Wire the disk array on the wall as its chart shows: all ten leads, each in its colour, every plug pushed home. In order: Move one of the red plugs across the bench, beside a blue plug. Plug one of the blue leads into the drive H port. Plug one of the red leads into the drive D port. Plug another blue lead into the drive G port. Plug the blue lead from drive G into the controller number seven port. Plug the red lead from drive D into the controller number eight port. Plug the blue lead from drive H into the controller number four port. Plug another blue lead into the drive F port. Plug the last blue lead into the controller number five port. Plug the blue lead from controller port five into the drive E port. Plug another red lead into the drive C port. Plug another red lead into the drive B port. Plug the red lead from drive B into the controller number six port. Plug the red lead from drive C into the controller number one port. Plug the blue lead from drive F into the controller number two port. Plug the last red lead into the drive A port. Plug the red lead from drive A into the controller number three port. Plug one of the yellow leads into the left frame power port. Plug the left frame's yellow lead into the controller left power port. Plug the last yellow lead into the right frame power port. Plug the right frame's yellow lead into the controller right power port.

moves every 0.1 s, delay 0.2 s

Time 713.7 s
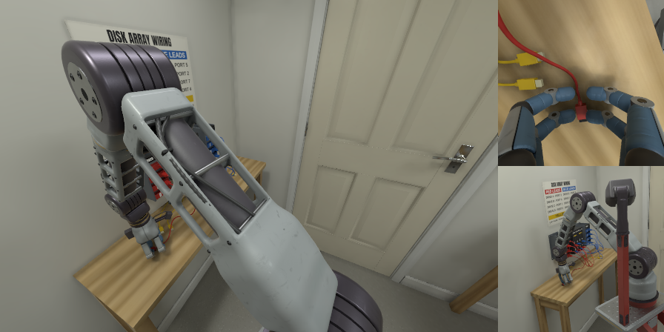C530 R418644354506600504556500417014t518485631i518515630m482514628r482484631e460505319

Rm500502505
Ri500499500
Rm500503506
Rm500504506
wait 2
Rm500505506
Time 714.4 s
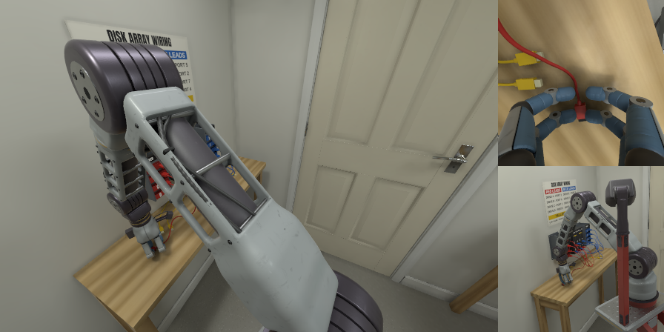C530 R418644354505600504556500417013t518485631i518514630m482513630r482485631e461505319

R501504500
Rm500506506
R502505499500500500500
Rm500507506
R502505499
R502505499m500508506
R503505499500500500500
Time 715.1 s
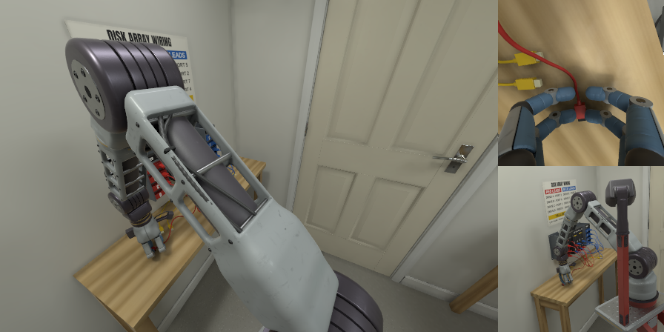C530 R418644354504600503556500417013t518485631i518514630m482512630r482485631e461505319

Rm500509507
Rm500510507
Rr500502499
Rm500511507
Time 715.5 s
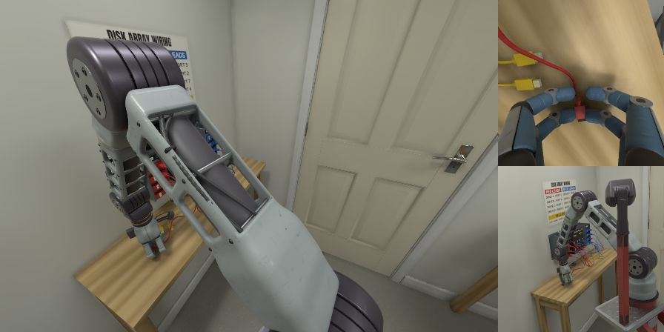C530 R418644354503600503556501417013t518485631i518514630m482512630r482484631e461504319

hold
Rm500511507
hold
R500502500m500498498
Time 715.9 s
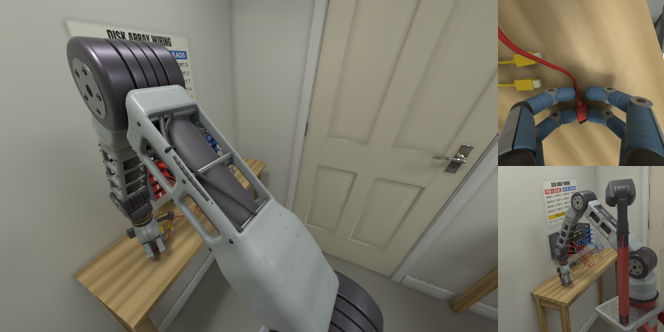C530 R419645353503600503556500417013t518485631i518514630m482520635r482486630e461505319

Rm500497498r500499500
Rm500495497
hold
Rm500496498
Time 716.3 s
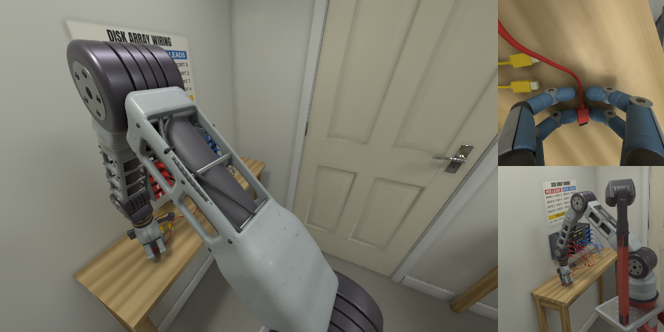C530 R419645353504600503556500417013t518485631i518514630m482518632r482485630e461505319

hold
Rm500497499r500501500
Rm500497499
Rr500502500
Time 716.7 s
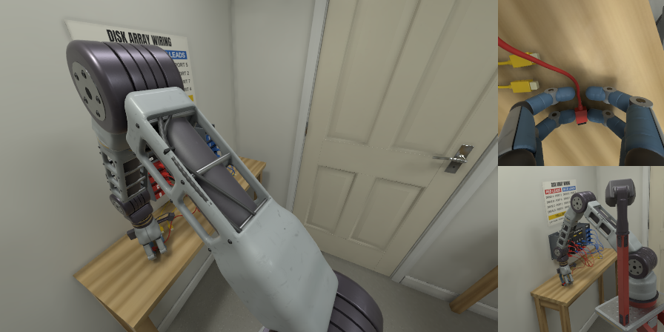C530 R419645353504600503556500417013t518485631i518514630m482515631r482484631e461505319

hold
hold
Rr500503499
Rt500498500i500502500m500500499r500501499
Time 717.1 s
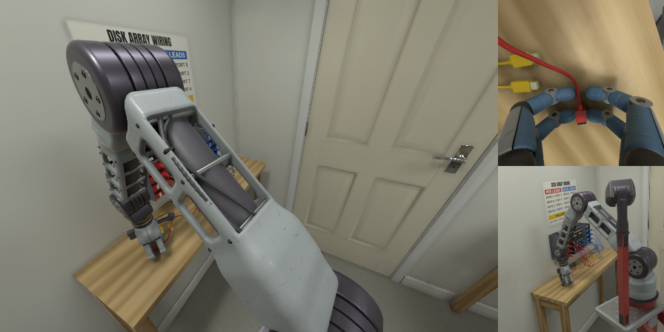C530 R419645353504600503556500417013t518485631i518514630m482515631r482484631e461505319

Rt500496500i500504500m500502499r500498499
Rm500503499
Rm500503499r500498499
Rm500502500r500498500
hold
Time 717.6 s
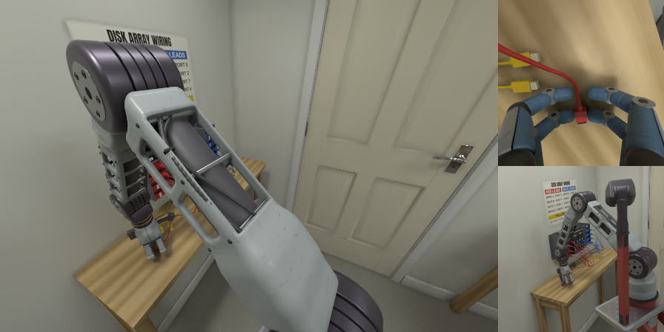C530 R419645353504600503556500417020t518481631i518518630m482517630r482483630e461505319

hold
R500497500500500499500m500500501
R500494500501500498500
R500490499502500497500
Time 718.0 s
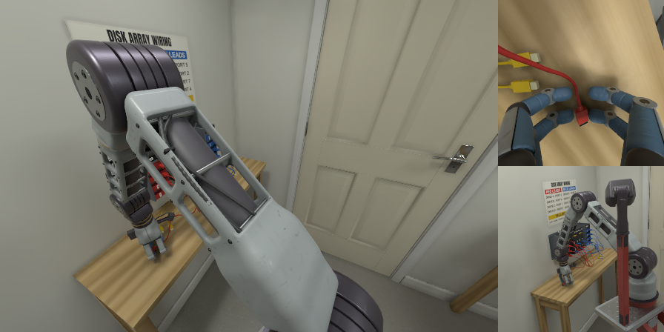C530 R419645353504600503556500417021t518481631i518518631m482518630r482481630e461505319

R500489498503500497500
R500489497502501497500
R500492497502500497500
R500495498501500498500
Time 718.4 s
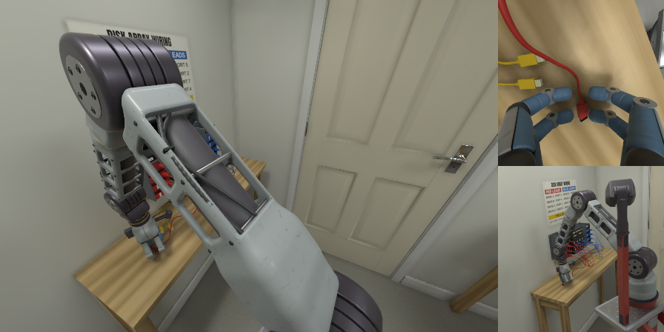C530 R419641353508599506556501417021t518481631i518518631m482518631r482481630e461503317

hold
hold
hold
hold
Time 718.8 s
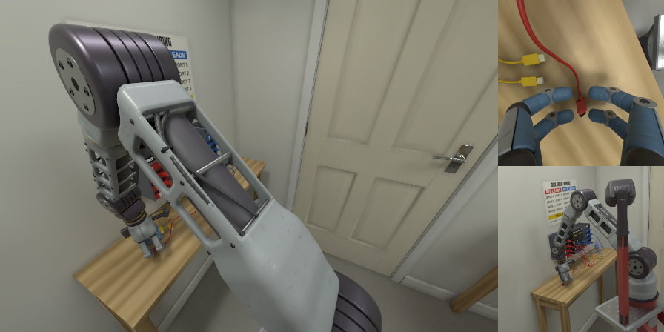C530 R419639352510599507556500417021t518481631i518518631m482518631r482481630e461502316

hold
hold
hold
hold
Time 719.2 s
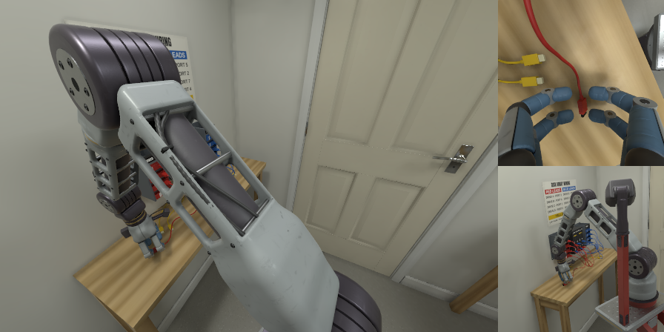C530 R419639352510599507556500417021t518481631i518518631m482518631r482481630e461502316

hold
hold
hold
hold
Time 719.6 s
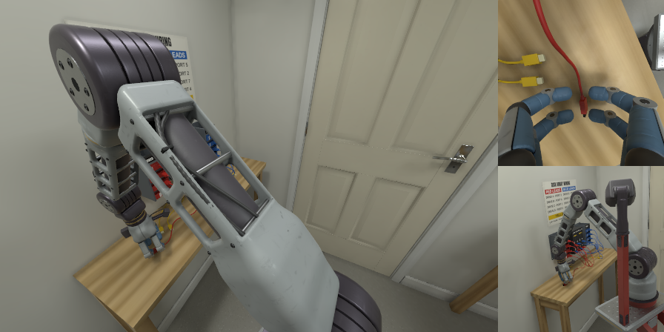C530 R419639352510599507556500417021t518481631i518518631m482518631r482481630e461502316

hold
hold
hold
hold
